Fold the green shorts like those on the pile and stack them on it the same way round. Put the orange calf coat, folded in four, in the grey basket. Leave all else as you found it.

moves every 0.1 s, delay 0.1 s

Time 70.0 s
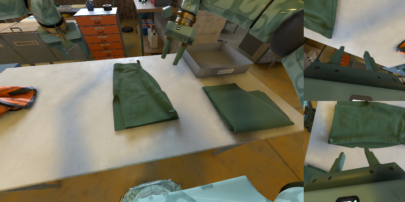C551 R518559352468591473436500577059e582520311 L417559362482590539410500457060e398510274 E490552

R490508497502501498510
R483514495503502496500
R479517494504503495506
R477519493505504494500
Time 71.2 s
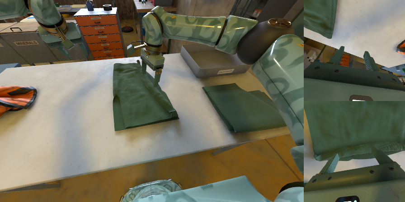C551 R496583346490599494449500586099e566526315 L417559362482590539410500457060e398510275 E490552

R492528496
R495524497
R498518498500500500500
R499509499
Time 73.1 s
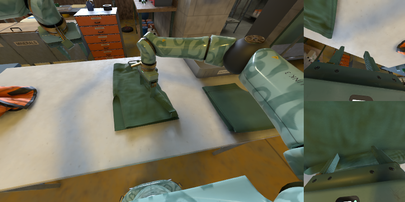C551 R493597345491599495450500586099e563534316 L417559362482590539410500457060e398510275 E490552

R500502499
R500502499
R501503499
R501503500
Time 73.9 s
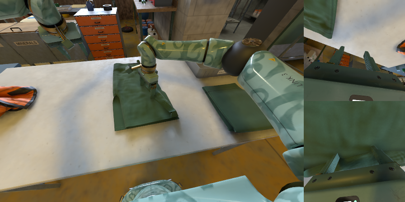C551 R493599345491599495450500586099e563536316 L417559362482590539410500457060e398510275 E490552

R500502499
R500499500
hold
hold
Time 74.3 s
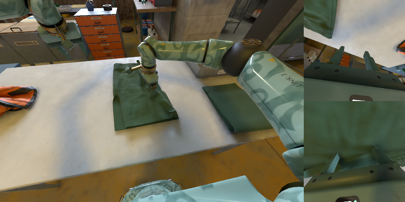C551 R493599345491599495450500586099e563536316 L417559362482590539410500457060e398510275 E490552

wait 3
R501499500
R503498501
R506498502
R507498503
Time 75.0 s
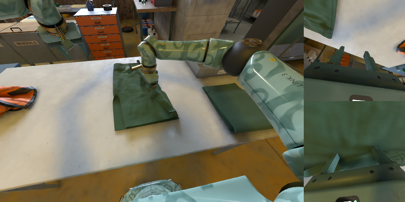C551 R494599346491599495450500586099e564535316 L417559362482590539410500457060e398510275 E490552

R508498504
R508499504
R509499504
R508499504
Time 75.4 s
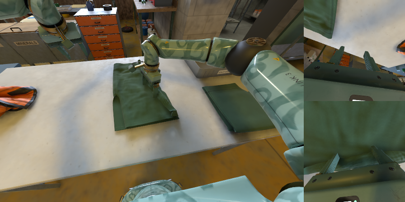C551 R497599347491599495450500586099e566535316 L417559362482590539410500457060e398510275 E490552

R508499504
R508500504
R509499504
R508499504
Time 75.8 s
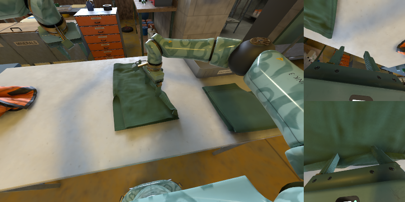C551 R501599349491599495450500586099e568535315 L417559362482590539410500457060e398510275 E490552

R508499504
R508500504
R508499504
R508499504
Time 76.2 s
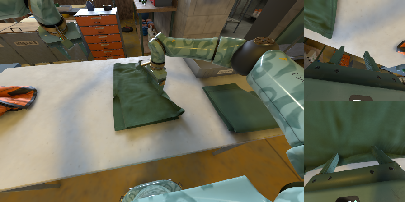C551 R504599351491599495450500586099e570535315 L417559362482590539410500457060e398510275 E490552

R506499503
R505500502
hold
hold
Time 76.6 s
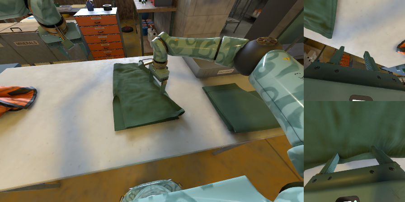C551 R506599353491599495450500586099e571535315 L417559362482590539410500457060e398510275 E490552

hold
hold
R503499501
R506499502
R509499504
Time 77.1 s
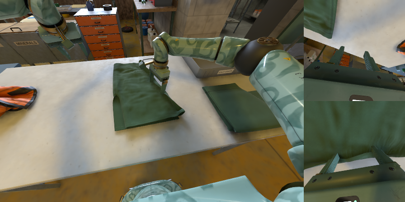C551 R507599353491599495450500586099e572535315 L417559362482590539410500457060e398510275 E490552

R511499506
R513498507500501500500
R513498507
R513497507
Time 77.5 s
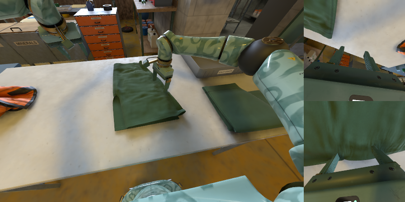C551 R512598356491599495450500587099e574534315 L417559362482590539410500457060e398510275 E490552

R513497506
R512496506
R512495506
R510492505500501500500
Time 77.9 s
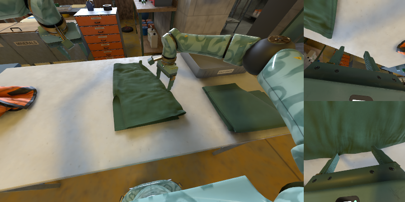C551 R517597359491599495450500587099e577533314 L417559362482590539410500457060e398510274 E490552

R508489504500502501500
R504486502499503502500
R502485501499504502500
R501485500499504502500
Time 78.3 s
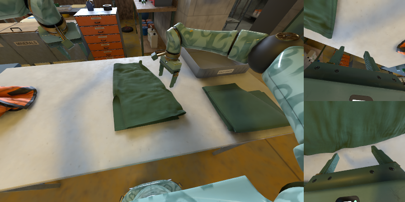C551 R519592360488599494454500589099e579531314 L417559362482590539410500457060e398510275 E490552

R501485500499504502500
R501485500499504502500
R500485499500503502500
R500485499500502501500
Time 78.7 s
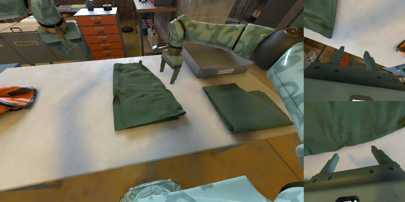C551 R520586360485599494459499591099e580529313 L417559362482590539410500457060e398510274 E490552

R500484499499502501500
R500484500499503501500
R500485500499503502500
R500485500
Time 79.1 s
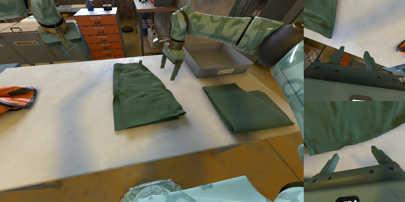C551 R520580360483598493462500592099e581526313 L417559362482590539410500457060e398510274 E490552

R500485499500502501500
R499485499500503501500
R500485499
R500487500499502501500
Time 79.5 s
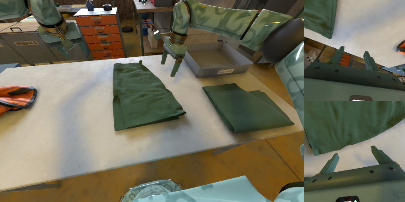C551 R520574360481598493465500594099e581524312 L417559362482590539410500457060e398510275 E490552

R500491499
R500495499
hold
hold
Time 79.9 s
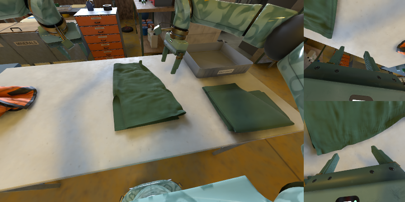C551 R520571360481598493466500594099e581522312 L417559362482590539410500457060e398510274 E490552

hold
L505501495499497498500
L511503489498494497505
L518505483497490495500
L522507479497488493508
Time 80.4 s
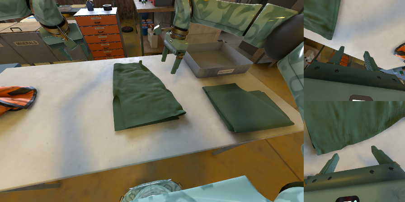C551 R520571360481598493466500594099e581522312 L421560358483592535413503450060e398510274 E490552

L524509477496486492500
L524509477496486491504
L524509478495486491500
L523509478495486492503
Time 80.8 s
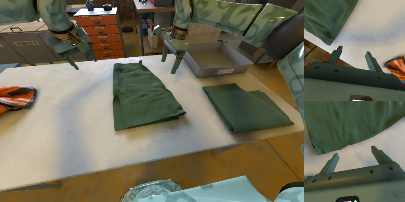C551 R520571360481598493466500594099e581522312 L431564349488596527426509433071e398510274 E490552

L523509479496487492500
L522509480496487492504
L522509480495486492500
L522508481495486492503
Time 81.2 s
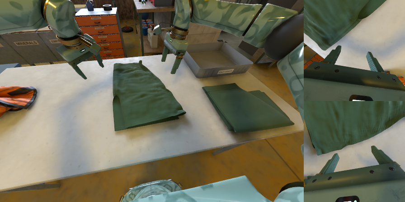C551 R520571360481598493466500594099e581522312 L440568341494598519442512420078e397512275 E490552

L521509482496486492500
L520509483496487491503
L520509484496487491500
L519508485496486492504
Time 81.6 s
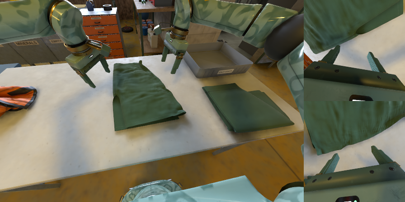C551 R520571360481598493466500594099e581522312 L448571335502599513458513410084e397515275 E490552

L519508486496486492500
L519509486496486492500
L519510486496487492500
L521512486496488492505
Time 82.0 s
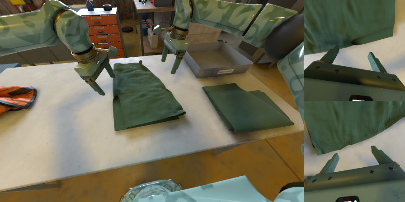C551 R520571360481598493466500594099e581522312 L456575329511599509479511403088e396520276 E490552

L525515484496489493500
L529518482497490494500
L531520481497490494500
L531522482497489494505
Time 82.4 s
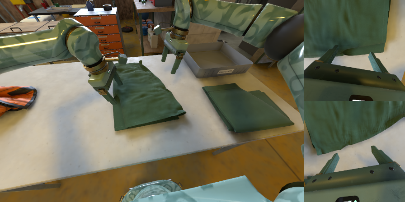C551 R520571360481598493466500594099e581522312 L467582322519598506495508400093e396526278 E490552

L530524484497488493500
L529525486497488493500
L523522489497490494500
L516516493498492495500
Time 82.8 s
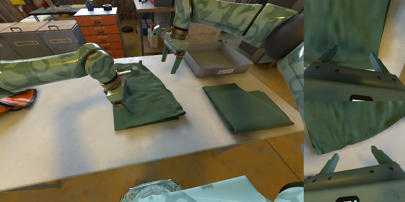C551 R520571360481598493466500594099e581522312 L479592316527596505513502401098e399536280 E490552

L508508497499496497500
L503503499500499499503
L500500500500500500500
L500499499
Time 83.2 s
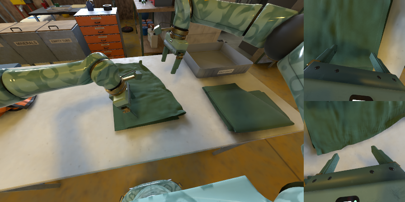C551 R520571360481598493466500594099e581522312 L482595315530595506518500402101e400540281 E490552

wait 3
L500500500
hold
L500502499
L500502499
L500503499
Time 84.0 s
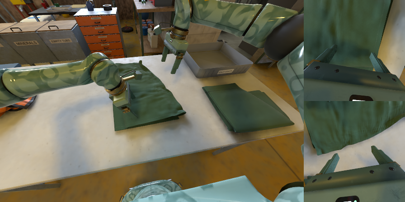C551 R520571360481598493466500594099e581522312 L482596315530595506518500402101e400540281 E490552

L500502500
L500503500
L500503500
L500503499
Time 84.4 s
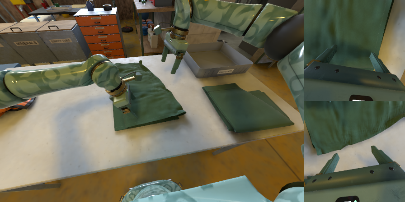C551 R520571360481598493466500594099e581522312 L482597315530595505518500402101e400541281 E490552

L500502499
L500502499
L500503500
L500503500
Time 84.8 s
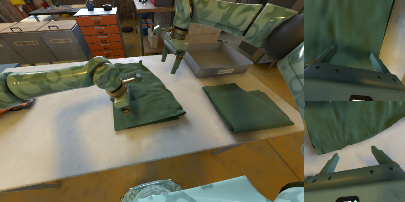C551 R520571360481598493466500594099e581522312 L482598315530595506518500402101e400542281 E490552

L500503499
L500503499
L499503499500500500497
L500502500
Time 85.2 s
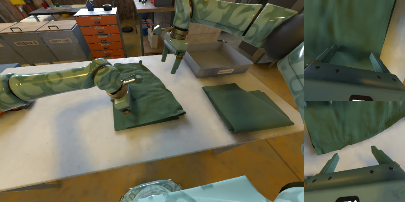C551 R520571360481598493466500594099e581522312 L482600315530595506518500402099e400543281 E490552

L500503499
L500499499
hold
hold
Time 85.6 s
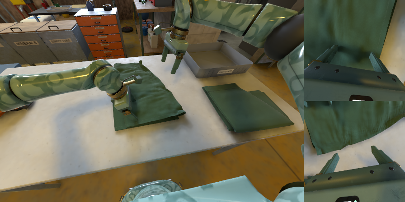C551 R520571360481598493466500594099e581522312 L482600315531595506518500402098e400543281 E490552

hold
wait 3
L498500499
L497500498
L495500498
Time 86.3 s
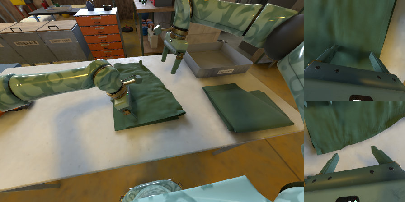C551 R520571360481598493466500594099e581522312 L482600315530595506518500402098e399543280 E490552

L494500498500500500503
L494501498
L494501498500500500497
L493500497
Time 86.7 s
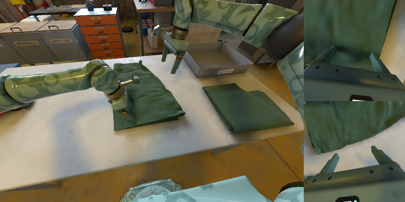C551 R520571360481598493466500594099e581522312 L480600314531595506518500402101e398543279 E490552

L493500497
L493500498
L494501498
L494500498
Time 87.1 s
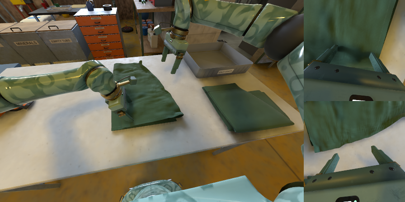C551 R520571360481598493466500594099e581522312 L477600313531595506518500402098e395543277 E490552

L493500497500500501503
L493500497
L494501498500500500497
L495500498
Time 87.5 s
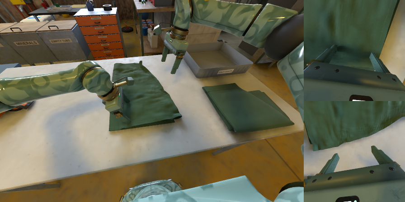C551 R520571360481598493466500594099e581522312 L474600313530595506518500402101e394543276 E490552

L496500499
L498500499
hold
hold
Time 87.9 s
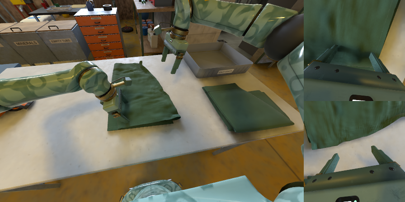C551 R520571360481598493466500594099e581522312 L473600312531595505518500402098e392543275 E490552

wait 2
R497502498500500500496 L500495500500500501497
R493506496500500500487 L500489500500500501495
R488511492 L499483501500500500500
R484515490500500500492 L498481503500500500494
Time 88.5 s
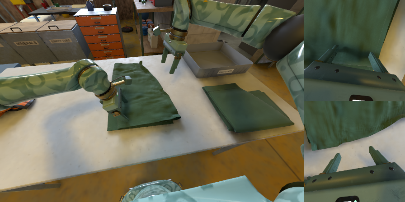C551 R518572360481598493466500594086e580522312 L473598312530595505518500402093e393541275 E490552

R482517488500501501500 L497484506
R482516488500502501497 L495490508500500500495
R484514489500503502500 L491496514
R485511490500504503500 L487499520500500500497
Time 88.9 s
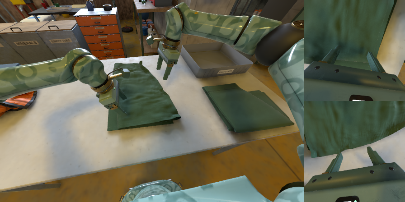C551 R511579355480598493467500594075e579526313 L472592315530595505518500402082e392538276 E490552

R487509492499504503500 L485500522
R488508493499503503496 L485500522500500500496
R489507492499503502500 L485500522
R490507492500503502497 L486500522500500500497
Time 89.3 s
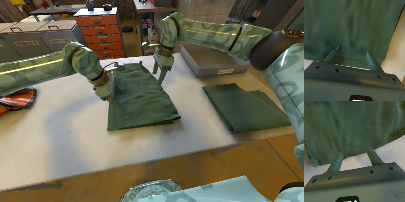C551 R506583352476597493472500596071e578530314 L466592324530595505518500402075e393537276 E490552

R491507493500503502500 L486500522
R491507494500503503497 L485500522500500500494
R490508494499504503500 L485500522
R491511494499505503500 L486501521
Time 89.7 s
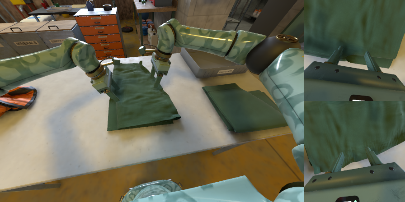C551 R502587349473596494476500597065e578533314 L460593333530595505517499402066e394537277 E490552

R494517495500504502500 L491505514
R497522497500502502500 L496509506
R499519499500501501500 L498512501
R500514500 L499512500501500500497
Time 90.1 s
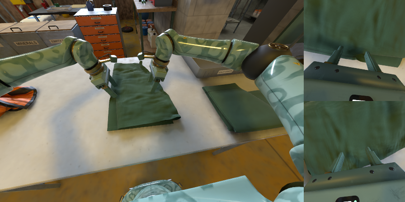C551 R499595347470595494482500598065e578539314 L455595340530595505518499402066e396539279 E490552

L500507499
R501502499
L500500499
hold
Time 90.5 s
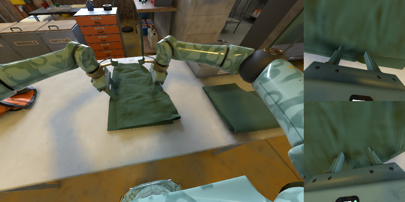C551 R499597348470595495482500598065e578540314 L455598340530595506517500402063e396540278 E490552

hold
hold
L503499500
R501500500 L505499501
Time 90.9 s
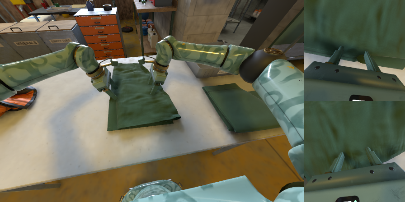C551 R499597348470595495482500598065e578540314 L455598340530595506518500402063e396540278 E490552

R501501500 L507499502
R502501500 L508499502500499500500
L508500502
R502500499 L506500502
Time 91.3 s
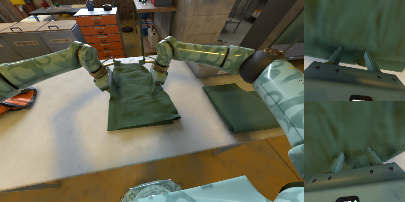C551 R500598348470595495482500598065e578541314 L458598341530595506518500402063e398540280 E490552

R501500499
hold
L501499499
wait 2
R500501499 L500501499
R500503499 L500503499
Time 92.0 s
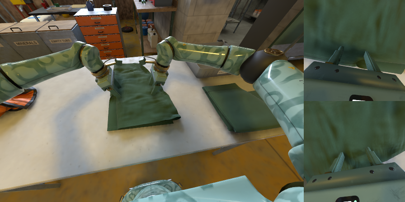C551 R500598348470595495482500598065e579541314 L459598341530595506518500402063e399540280 E490552

R500504500 L500504499
R500503500500500500497 L500503500
R500503499 L500503500
R500503499 L500503500
